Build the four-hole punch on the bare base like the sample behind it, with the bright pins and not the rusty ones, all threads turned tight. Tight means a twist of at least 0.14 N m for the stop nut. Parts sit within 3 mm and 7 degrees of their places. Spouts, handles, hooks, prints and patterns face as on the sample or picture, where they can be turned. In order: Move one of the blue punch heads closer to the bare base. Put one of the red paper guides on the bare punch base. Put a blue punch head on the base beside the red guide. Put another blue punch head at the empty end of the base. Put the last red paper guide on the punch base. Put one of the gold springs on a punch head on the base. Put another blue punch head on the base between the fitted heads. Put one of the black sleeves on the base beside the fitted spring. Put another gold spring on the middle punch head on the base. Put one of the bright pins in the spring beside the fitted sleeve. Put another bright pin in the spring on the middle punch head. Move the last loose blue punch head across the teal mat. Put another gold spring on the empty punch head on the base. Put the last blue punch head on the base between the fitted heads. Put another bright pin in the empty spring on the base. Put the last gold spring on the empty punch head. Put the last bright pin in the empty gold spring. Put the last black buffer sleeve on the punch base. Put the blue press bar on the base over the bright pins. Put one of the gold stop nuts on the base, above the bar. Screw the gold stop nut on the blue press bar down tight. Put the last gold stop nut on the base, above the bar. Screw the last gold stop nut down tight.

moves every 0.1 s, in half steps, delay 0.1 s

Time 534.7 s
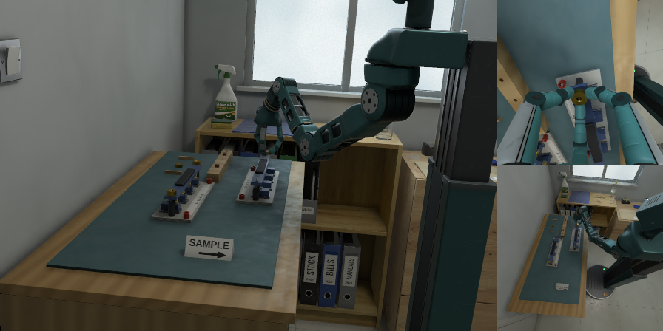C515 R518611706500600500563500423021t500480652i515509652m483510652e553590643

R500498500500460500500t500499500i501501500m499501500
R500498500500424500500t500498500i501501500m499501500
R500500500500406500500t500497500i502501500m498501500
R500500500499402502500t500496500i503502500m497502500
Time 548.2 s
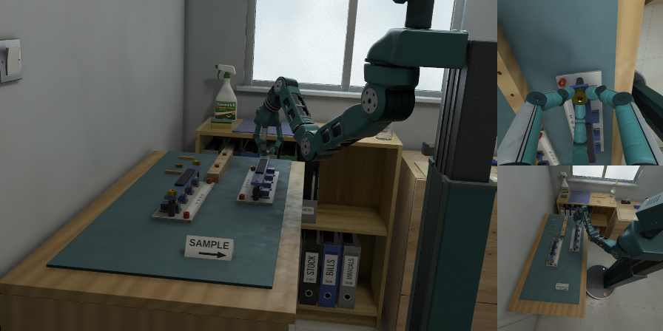C515 R518611706499600499564500424021t500481652i516509651m484509652e553590643

Rt500507497i495497498m509494496
Rt500508497i494496497m509494495
Rt500506497i495497497m508495496
Rt500502499i498499499m503498499
R502498501500492500500t500499500i501500500m499500500
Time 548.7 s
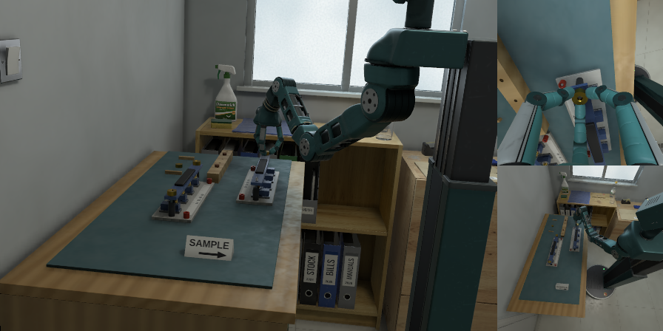C515 R518611706500600500563500422021t500481653i516509651m484509652e552590643

R500498500500460500500t500499500i501501500
R500498500500424500500t500498500i502501500m499501500
R500500500499406502500t500498500i502501500m498501500
R502500501499402502500t500495500i504502500m495503499
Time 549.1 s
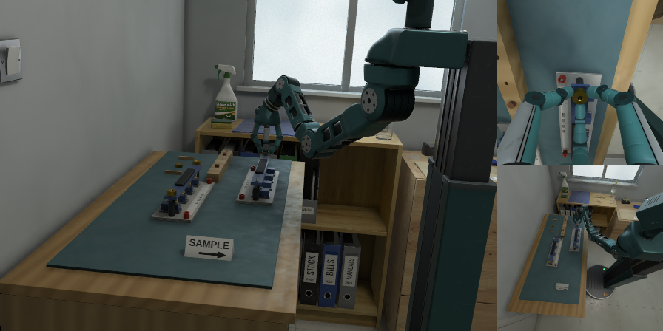C515 R518611706500600500591500459026t500478653i518511652m482511653e555587647

R500500500499402502500
R500500500500402500500i503502501m497502500
R500500500500402500500
R500498500499410502500
